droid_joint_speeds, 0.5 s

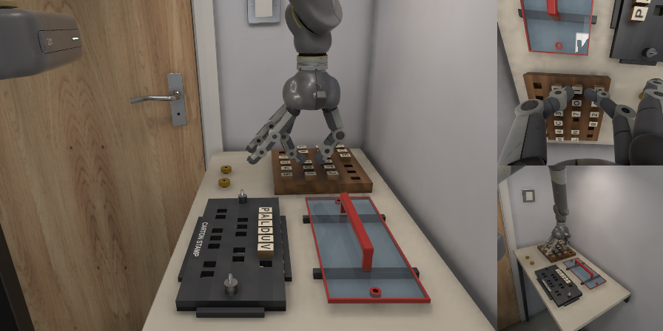R joints 3 53 20 102 -41 35 -141, 581 120 86, -1 0 -100, -98 18 1, 17, tips 0 -23 175, 30 118 162, 0 17 175, -30 123 159. Torso joints 949. Camera 347 -590 354, 13 92 -36, 99 -16 -4

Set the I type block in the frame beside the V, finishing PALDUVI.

[-0.07, 0.09, -0.02, -0.10, -0.02, 0.01, 0.04, 0.81, 0.000, -0.009, 0.003, 0.000, 0.006, -0.005, 0.000, 0.015, 0.005, 0.000, 0.005, -0.006, 0.000]
